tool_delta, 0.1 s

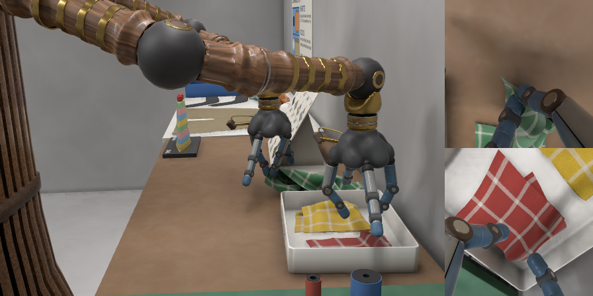R 275 418 1013, 0 100 0, 100 0 -4, 40, tips 0 -30 179, 146 0 157, 0 30 179, -146 0 158. L 121 442 1401, 1 100 0, -80 1 60, 0, tips 0 11 182, 126 0 173, -2 -6 182, -116 0 177. Base. Camera 522, -1 26 97, 100 4 0

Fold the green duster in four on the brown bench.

R500500500500500500499t500500500i500500500m500500500r500500500 L502518489499501507500t500468478i503500498m501542470r500500500 B500500500
